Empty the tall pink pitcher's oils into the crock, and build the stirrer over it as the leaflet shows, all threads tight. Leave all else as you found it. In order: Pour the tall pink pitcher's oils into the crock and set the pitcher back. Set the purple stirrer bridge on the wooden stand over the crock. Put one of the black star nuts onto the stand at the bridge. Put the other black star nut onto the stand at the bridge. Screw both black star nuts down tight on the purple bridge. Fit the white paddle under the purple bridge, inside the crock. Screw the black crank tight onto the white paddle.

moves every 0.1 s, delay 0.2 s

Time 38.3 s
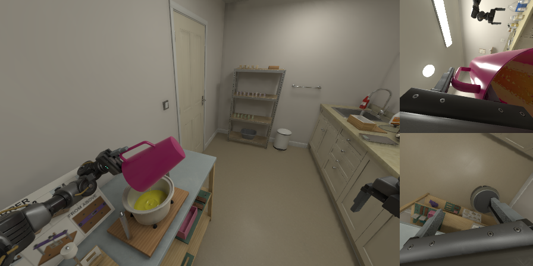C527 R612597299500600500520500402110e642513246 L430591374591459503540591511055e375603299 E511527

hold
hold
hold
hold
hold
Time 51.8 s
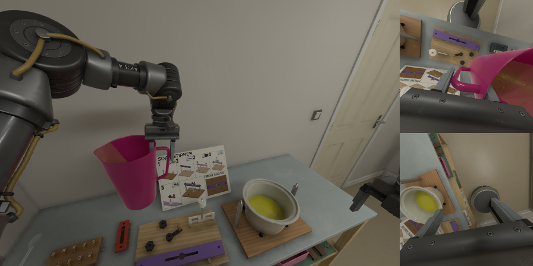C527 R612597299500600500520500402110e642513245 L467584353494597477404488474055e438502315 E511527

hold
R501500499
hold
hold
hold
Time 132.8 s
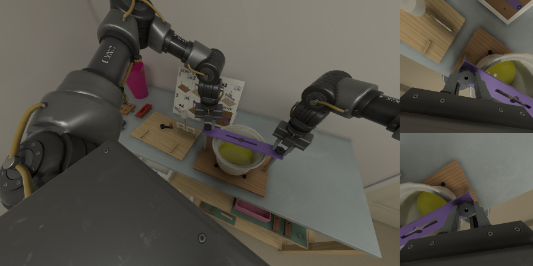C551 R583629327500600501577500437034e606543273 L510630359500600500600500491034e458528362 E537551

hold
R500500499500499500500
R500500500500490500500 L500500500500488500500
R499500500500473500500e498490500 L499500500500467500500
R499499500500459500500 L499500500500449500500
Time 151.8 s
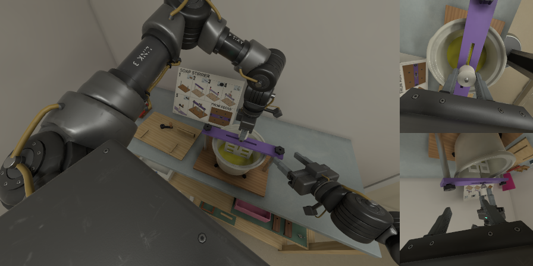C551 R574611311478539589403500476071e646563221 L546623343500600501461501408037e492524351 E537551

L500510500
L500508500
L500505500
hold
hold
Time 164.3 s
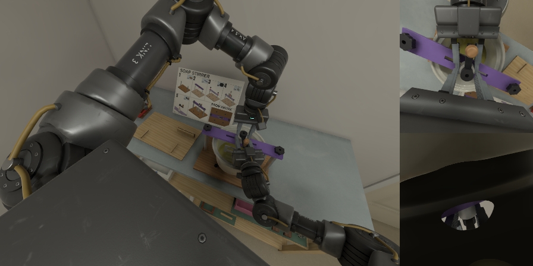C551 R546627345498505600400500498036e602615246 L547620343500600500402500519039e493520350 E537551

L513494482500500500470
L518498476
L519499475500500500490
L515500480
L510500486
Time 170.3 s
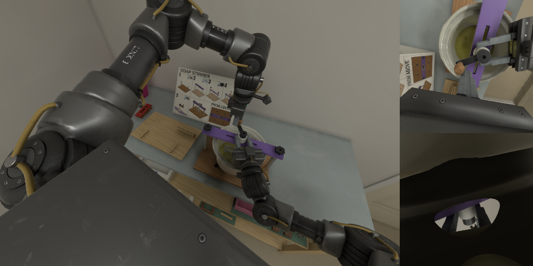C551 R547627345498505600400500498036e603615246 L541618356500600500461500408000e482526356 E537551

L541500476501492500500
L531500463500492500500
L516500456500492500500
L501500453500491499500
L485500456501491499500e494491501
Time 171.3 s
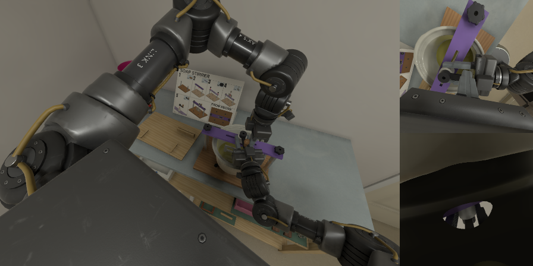C551 R546627345497505600400500497036e602616246 L549618329500600500488500401000e498525349 E537551

L468500533500491501500
L481500543500491501500
L497500547500491500500e485501505
L513500545500492500500
L527500538500492500500
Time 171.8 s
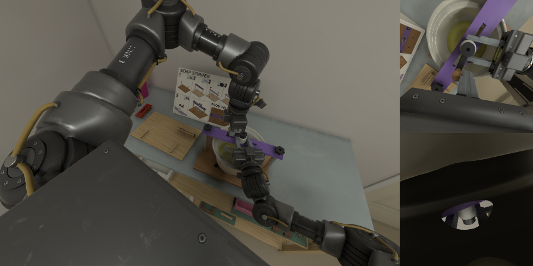C551 R547627345498505600400500498036e603615246 L533618343500600500503500400000e480526357 E537551

L538500527500492500500
L546500512501492500500
L548500496501492500500
L542500486501493500500
L528500484
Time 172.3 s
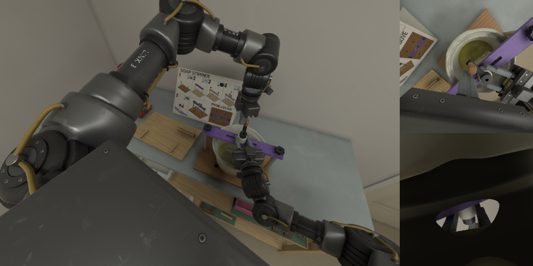C551 R546627345498505600400500498036e603615245 L549618357500600499517499401000e489528354 E537551

L515500487e514498491
L507500491
L504499495
hold
L501500499
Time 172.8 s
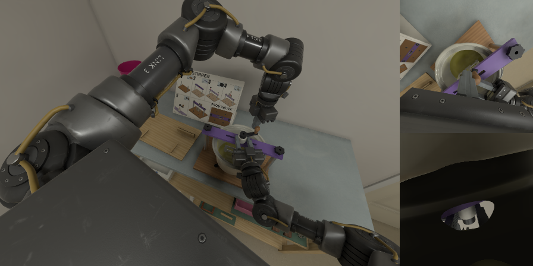C551 R547627345498505600400500498036e602615246 L559618351500600500522500402000e501529348 E537551

hold
hold
L494500500500501500500
L488500500500503500510
L484499499500504500508
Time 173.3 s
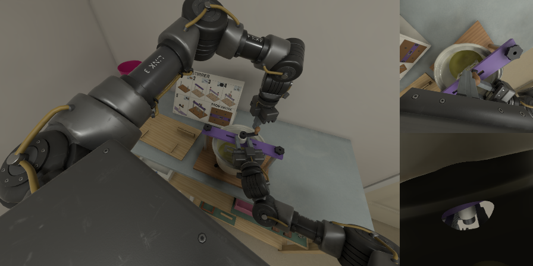C551 R546627345498505600400500498036e602616246 L560618350500600500521500402000e502529348 E537551

L484500496500504500526
L490500489
L498502485500501500528
L502506486
L502510489
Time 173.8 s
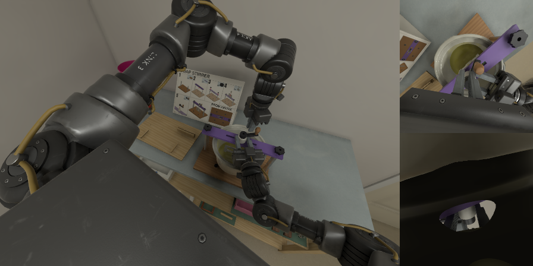C551 R547627345498505600400500498036e603615245 L554618348500600500516500401017e496528351 E537551

L501511494
L500510498
L499507500
hold
hold
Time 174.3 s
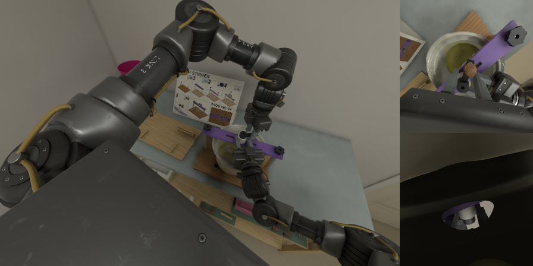C551 R546627345498505600400500498036e602615246 L554623344500600500516500401034e497531351 E537551

L500499500500500500474
hold
hold
hold
hold
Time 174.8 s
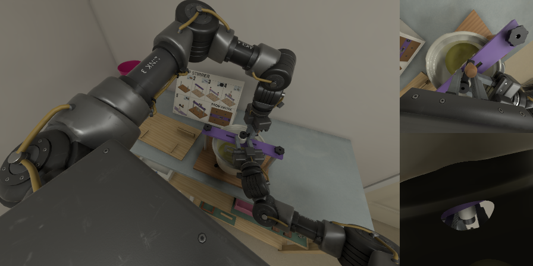C551 R546627345498505600400500498036e602615246 L554623344500600500516500401017e497531351 E537551

hold
hold
hold
L501500496500513500500
L501500493500526500500
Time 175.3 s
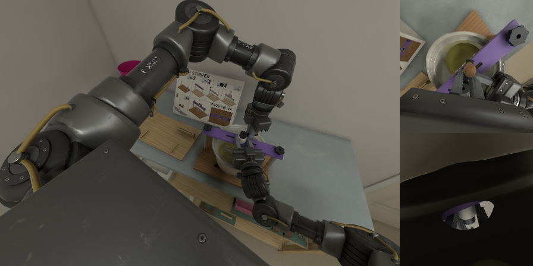C551 R546627345498505600400500498036e602615246 L554623344500600500516500401015e497531351 E537551

L500500491500533500500e503491496
L499500491499533500500e502490496
L498500492499534500500
L497500492500534500500
L496500492500534500500
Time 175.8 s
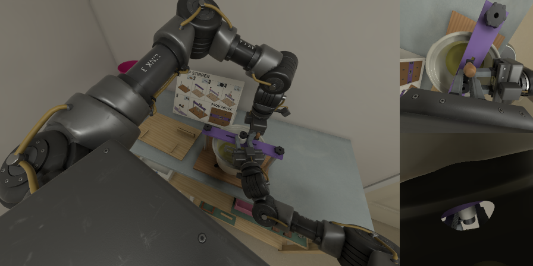C551 R547627345498505600400500498036e602616246 L554623341500600500477500403015e498529350 E537551

L496500493500532500500
L497500495500522500500
L498500497
L499500498499505501500
hold
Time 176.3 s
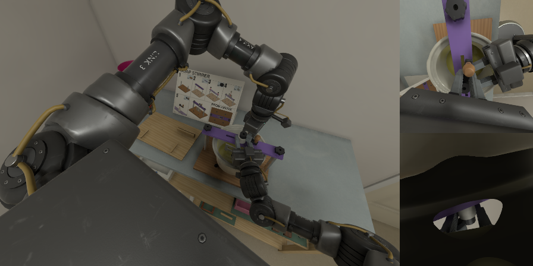C551 R547627345501505600400500501037e601617246 L552623338501600501433501426016e498526349 E537551

hold
hold
R500500499500496500521 L499500498500503500520
hold
hold
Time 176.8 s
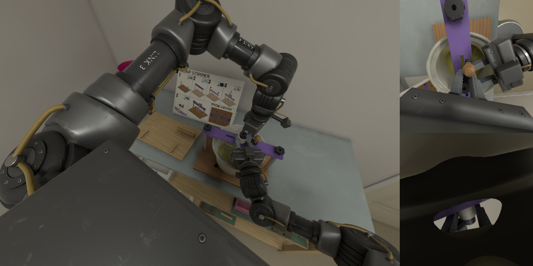C551 R547627345501505600400500501036e601617246 L552623338500600500432500426016e498526349 E537551

R500500499
hold
hold
hold
hold
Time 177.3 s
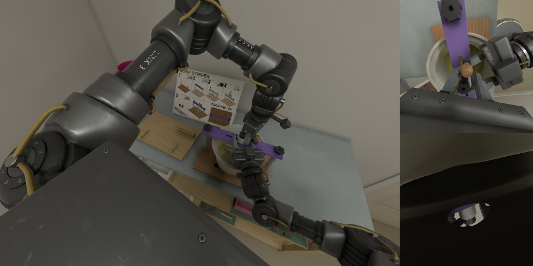C551 R546627345497505600400500497057e602616246 L552623338500600500431500428036e498526349 E537551

hold
R500500493 L500491500
R500500484 L500481500500500500503
R501500473e506506487 L498464500e493473494
R501499465e507508483 L495453501500500500519
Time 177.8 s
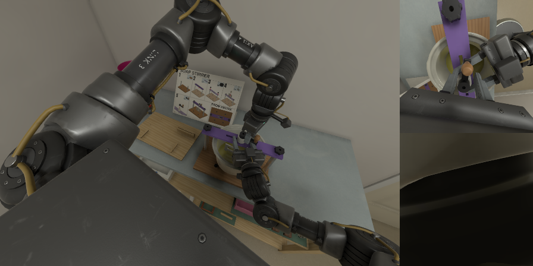C551 R546627343497505600400500497057e603616245 L552621338500600500431500428036e498525349 E537551

R501498461 L483450506
R504497460499500500507 L471454512500500501521
R515490464494497499500 L463461516
R527483468489493498510e553464481 L464468517500500500511
R538476470485491498500 L472477513
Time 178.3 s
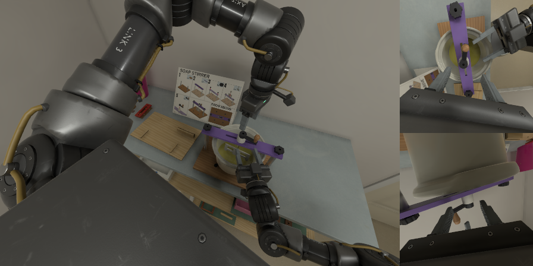C551 R548626326496507600400500496065e606620236 L544599341500600500430500428074e488510348 E537551

R542474470484490498506 L483485508
R540475471485490498500 L492493503
R537478473486492498500e553392483
R528484479489494499500e534413483
R518490487492496499500e519444483
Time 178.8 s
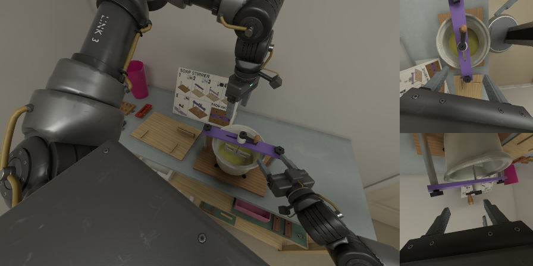C551 R564616312483528595402501482077e637590226 L534591346500600500430501428080e474504349 E537551

R508496494495498499500e508474490
R504498498498500499503
R502500500499500500500
hold
hold
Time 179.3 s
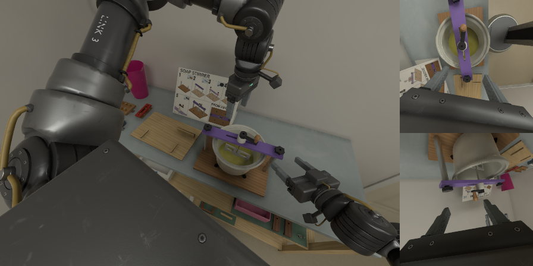C551 R572611306479539590403500477079e646565220 L534591346500600500431500428080e474504349 E537551

hold
hold
hold
hold
hold
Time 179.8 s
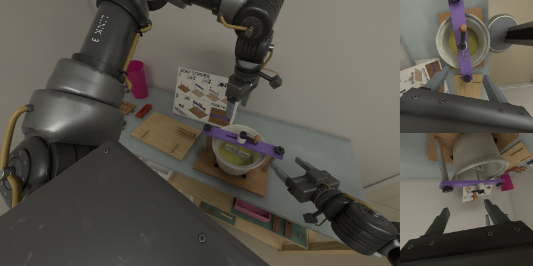C551 R572612306478539589403500477080e646565220 L534591346500600500431500428080e474504349 E537551

hold
hold
hold
hold
hold
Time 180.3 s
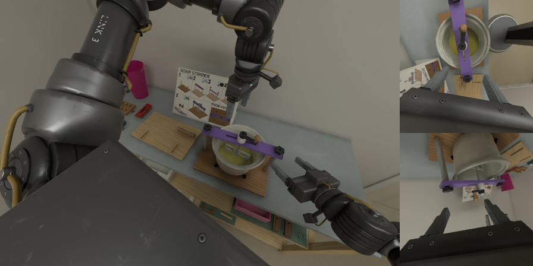C551 R572612306478539589403500477080e646565220 L534591346500600500431500428080e474504349 E537551

hold
hold
hold
hold
hold
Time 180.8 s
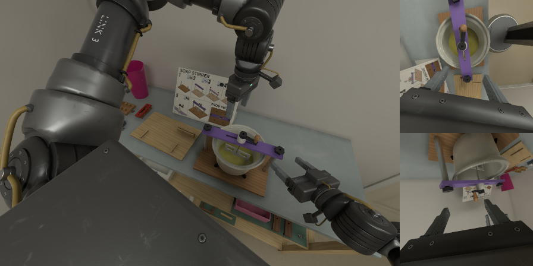C551 R572612306478539589403500477080e646565220 L534591346500600500431500428080e474504349 E537551

hold
hold
hold
hold
hold
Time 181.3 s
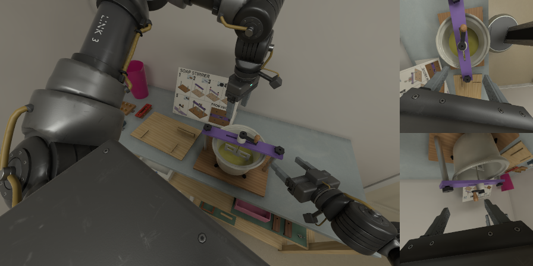C551 R572612306478539589403500477080e646565220 L534591346500600500431500428080e474504349 E537551

done
